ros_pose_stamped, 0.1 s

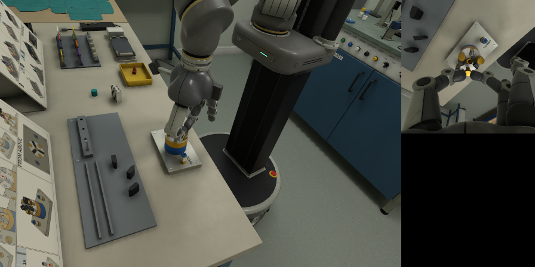R 549 230 938, 0 0 -100, -88 -48 0, 7, tips 0 -16 158, 30 100 175, 0 14 161, -30 96 176. Base. Camera 841 602 1357, -51 -55 -66, -81 56 16
pose: {position: {x: 0.5491, y: 0.2301, z: 0.9383}, orientation: {x: 0.860, y: -0.510, z: 0.000, w: 0.001}}
gripper: {position: 0.0067}
thumb: {thumb_x: 0.0000, thumb_y: -0.0160, thumb_z: 0.1584}
index: {index_x: 0.0303, index_y: 0.0999, index_z: 0.1747}
middle: {middle_x: 0.0000, middle_y: 0.0140, middle_z: 0.1608}
ring: {ring_x: -0.0303, ring_y: 0.0960, ring_z: 0.1760}
base: {forward: 0.0000, left: 0.0000, turn_left: 0.000}

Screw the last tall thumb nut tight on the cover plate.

pose: {position: {x: 0.5488, y: 0.2316, z: 0.9380}, orientation: {x: 0.860, y: -0.510, z: 0.000, w: 0.001}}
gripper: {position: 0.0071}
thumb: {thumb_x: 0.0000, thumb_y: -0.0175, thumb_z: 0.1584}
index: {index_x: 0.0303, index_y: 0.0998, index_z: 0.1748}
middle: {middle_x: 0.0000, middle_y: 0.0150, middle_z: 0.1613}
ring: {ring_x: -0.0303, ring_y: 0.0966, ring_z: 0.1760}
base: {forward: 0.0002, left: 0.0001, turn_left: 0.000}
